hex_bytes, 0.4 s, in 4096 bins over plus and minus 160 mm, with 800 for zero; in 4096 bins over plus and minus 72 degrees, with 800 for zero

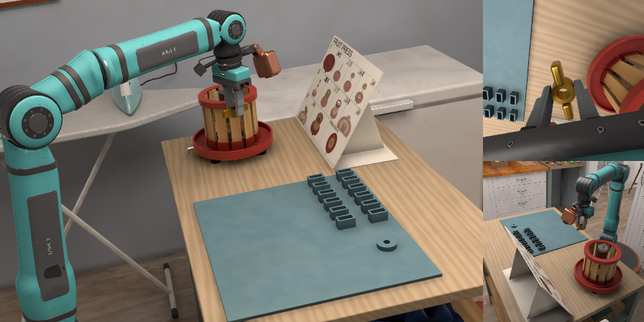R -83 615 1603, 0 100 0, -61 0 79, 31. Base. Camera 820, -5 43 90, 99 11 0

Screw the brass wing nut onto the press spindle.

55BC7B6A98067F97B8CE0800800800
